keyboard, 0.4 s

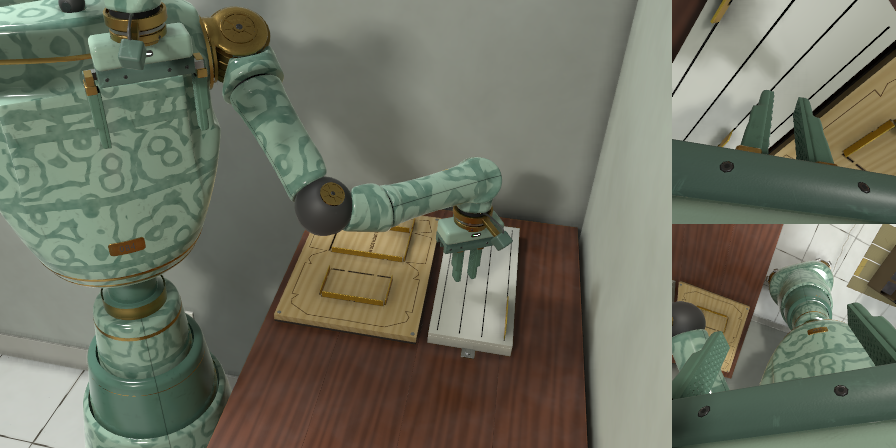R -226 447 810, 0 100 0, -93 0 -37, 110. L 241 899 1065, 0 100 0, -96 0 -27, 20. Base. Camera 961, 0 59 80, 100 0 0

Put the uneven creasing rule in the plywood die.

L> d62 f9 s48 e23
